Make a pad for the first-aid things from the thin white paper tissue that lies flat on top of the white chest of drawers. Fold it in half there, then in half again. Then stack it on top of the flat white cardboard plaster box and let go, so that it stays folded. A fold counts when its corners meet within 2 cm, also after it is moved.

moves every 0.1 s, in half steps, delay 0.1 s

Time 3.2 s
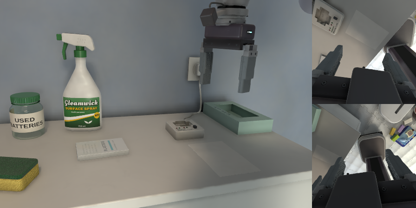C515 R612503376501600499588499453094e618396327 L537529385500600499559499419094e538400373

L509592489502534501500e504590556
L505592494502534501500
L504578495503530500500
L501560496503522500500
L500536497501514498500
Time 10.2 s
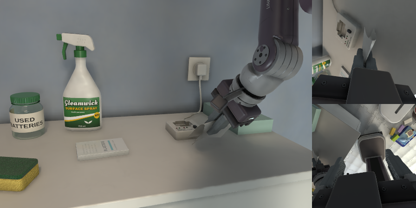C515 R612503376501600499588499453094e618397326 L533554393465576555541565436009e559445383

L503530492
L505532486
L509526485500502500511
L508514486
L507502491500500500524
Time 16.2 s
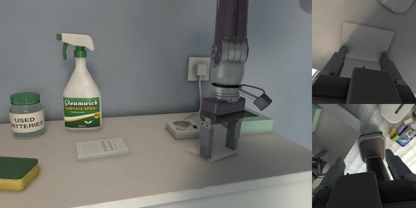C515 R612503376501600499588499453094e618397326 L538566386500600500583500556078e539438387

L501508498
L501508498
hold
L501508498500500500492
hold
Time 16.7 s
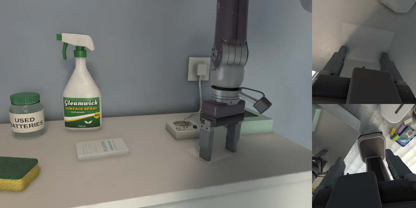C515 R612503376501600499588499453094e618397326 L538567386500600500583500556078e539440387

hold
L500508497
L500508497500500500494
hold
L500508497500500500492
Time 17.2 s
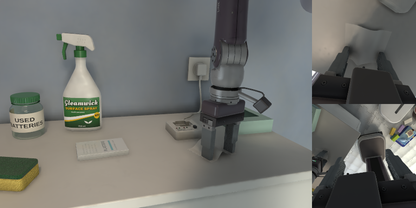C515 R612503376500600499588499453094e618397326 L538567386500600500583500556065e539440387

hold
hold
hold
L500508497500500500507
hold
hold
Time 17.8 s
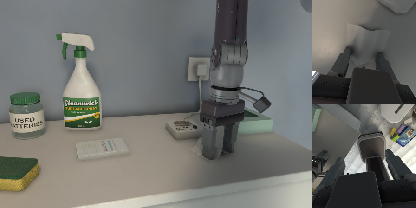C515 R612503376500600499588499453094e618397326 L538567386500600500583500556064e539440387

hold
L500508497500500500508
hold
hold
hold
L501508496502500501506
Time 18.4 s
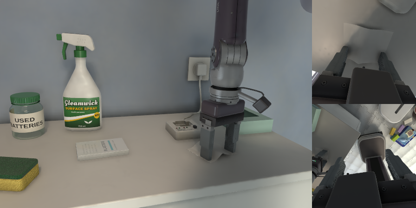C515 R612503376500600499588499453094e618397326 L538567386500600500583500556072e539440387

hold
L501508496500500500500
hold
hold
hold
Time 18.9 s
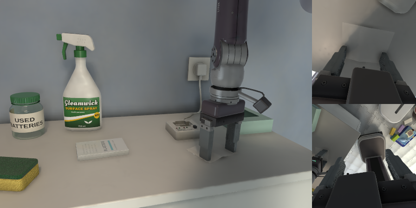C515 R612503376501600499588499453094e618397326 L538567386500600500583500556077e539439387

L501506496
L501504496
L501498496
L501490496
L500482497
L500476497
L501480498
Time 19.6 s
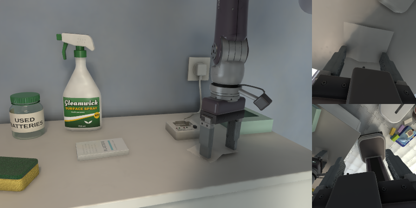C515 R612503376501600499588499453094e618397326 L538565386500600500583500556078e539438387

L501490498
hold
hold
L504498498500500500470
L508496496501500498460
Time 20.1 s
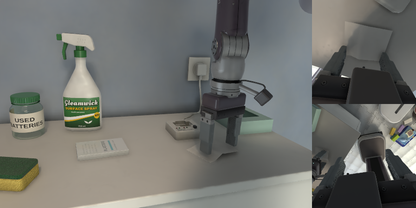C515 R612503376501600499588499453094e618397326 L538563386500600500583500556075e539435387

L509498495501500498470
L508502493
L505510496
L502514497
L500514497
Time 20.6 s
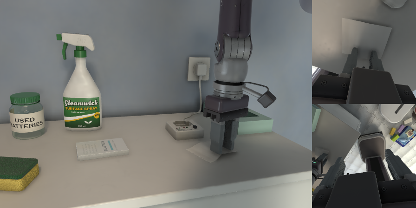C515 R612503376501600499588499453094e618397326 L540564385500600500583500556030e540436387

L500512497
L501510498
L501508498
L501506498
L500508497
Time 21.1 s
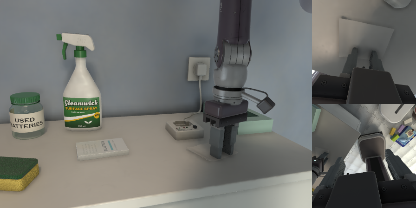C515 R612502376501600499588499453094e618397326 L540567385500600500583500556030e540439387

L500508497500500500500
L501508498500498500495
hold
hold
hold
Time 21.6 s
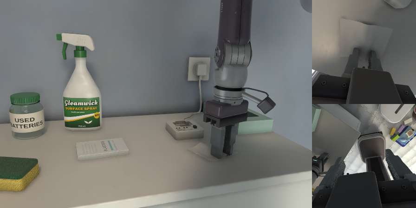C515 R612503376501600499588499453094e618397326 L540567385500600500582500557026e541440387

L500508497501502498496
hold
L500508497500500500500
hold
hold
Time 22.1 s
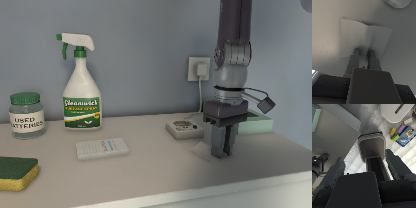C515 R612503376500600499588499453094e618397326 L540567385500600500583500556022e540440387

L501508498501500498505
hold
L500508497500500500504
hold
hold
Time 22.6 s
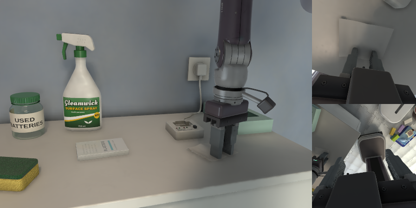C515 R612503376500600499588499453094e618397326 L540567386500600500583500556031e541440387

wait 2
L500506497
L498502496
L498494496
L501484496
L502478497
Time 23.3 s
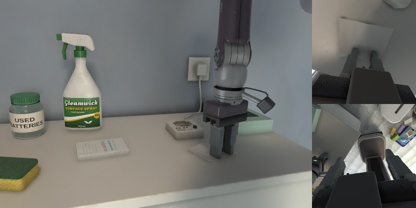C515 R612503376501600499588499453094e618397326 L540566385500600500583500556031e540439387

L501476496500500500531
L498480496
L496484499500500500540
L496492499500500500532
L496496499
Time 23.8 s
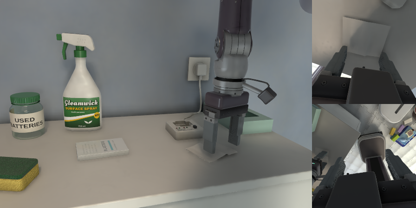C515 R612502376501600499588499453094e618397326 L539561385500600500583500556076e540434386

hold
L500498497
hold
hold
L498508499502500501497
L497518498
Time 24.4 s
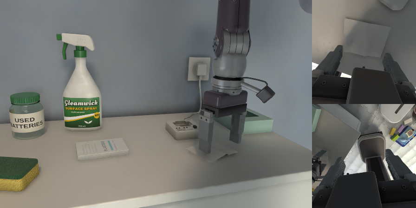C515 R612503376501600499588499453094e618397326 L539561385500600500583500556094e539434386

L498522496
L500520497
L501514498
L501510498
L501508498
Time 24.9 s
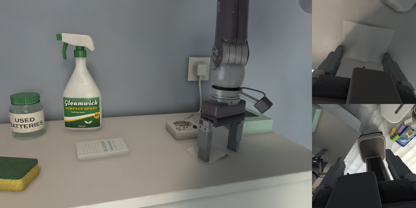C515 R612503376501600499588499453094e618397326 L538567385500600500583500556091e539439387

L500508497
hold
L501508498500500500492
hold
hold
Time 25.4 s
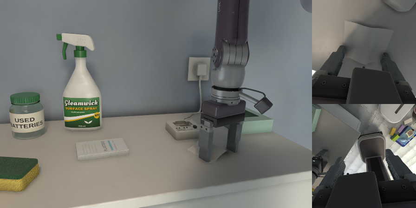C515 R612503376500600499588499453094e618397326 L538567385500600500583500556083e539440387

hold
L500508497500500500493
hold
L500508497500500500490
L500508497500500500490
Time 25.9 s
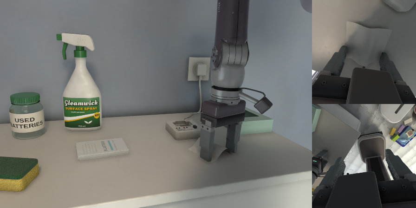C515 R612503376500600499588499453094e618397326 L538567385500600500583500556068e539440387

L501508496502500501493
hold
hold
hold
L500506497500500500495
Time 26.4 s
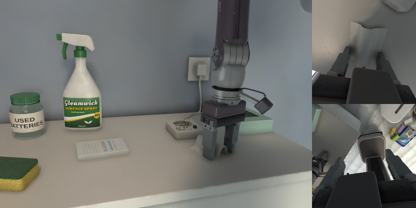C515 R612503376501600499588499453094e618397326 L538567385499600501583500556061e539440387

L500504497500500500490
L501500498
L501498498500500500493
L500496497
hold
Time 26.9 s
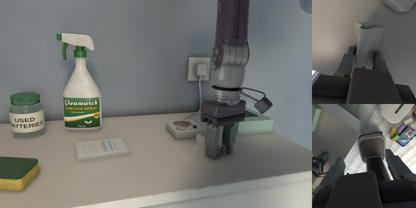C515 R612503376501600499588499453094e618397326 L538567386500600500583500556044e539439387

hold
L501498498500500500494
hold
hold
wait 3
L500498497501498498515
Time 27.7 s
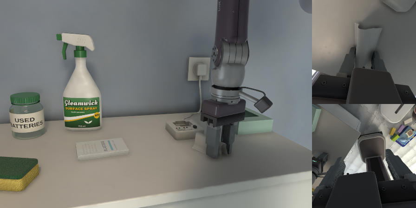C515 R612503376501600499588499453094e618397326 L538566385500600500583500556038e539439387

hold
L502498497500500500500
hold
L501498498500500500517
hold
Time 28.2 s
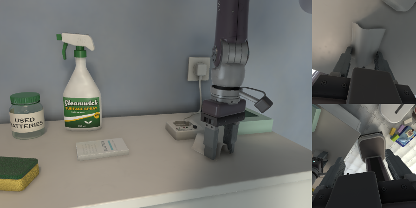C515 R612503376501600499588499453094e618397326 L539566385500600500582500557067e539439387

hold
hold
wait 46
L500498497502500501514
hold
L501496498
